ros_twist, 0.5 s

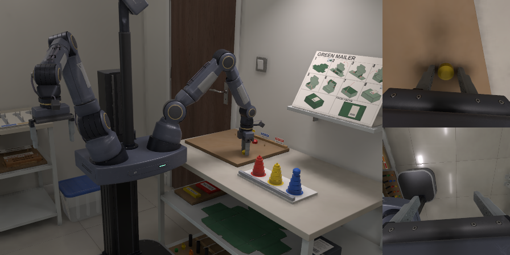R 281 -428 327, 0 0 -100, 0 -100 0, 110. L 159 590 34, 0 0 -100, 91 -42 0, 46. Base. Camera 1526 -768 754, -77 56 -30, 59 81 1

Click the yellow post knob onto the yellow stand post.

right_twist: {linear: {x: 0.000, y: 0.000, z: 0.000}, angular: {x: 0.00, y: 0.00, z: 0.00}}
right_gripper: {position: 0.110}
left_twist: {linear: {x: 0.000, y: 0.000, z: 0.000}, angular: {x: 0.00, y: 0.00, z: 0.00}}
left_gripper: {position: 0.020}
cmd_vel: {linear: {x: 0.000, y: 0.000}, angular: {z: 0.000}}
